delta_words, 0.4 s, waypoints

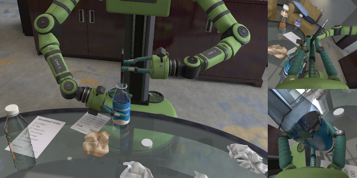R 0 594 796, 96 26 -12, -12 0 -99, 85. L -11 411 789, -100 0 -5, -3 -87 50, 16. Camera 666, 3 54 84, 100 -5 0

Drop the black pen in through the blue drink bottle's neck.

R left 1 tipnear 1 close 6 L down 28 tipaway 0 open 16
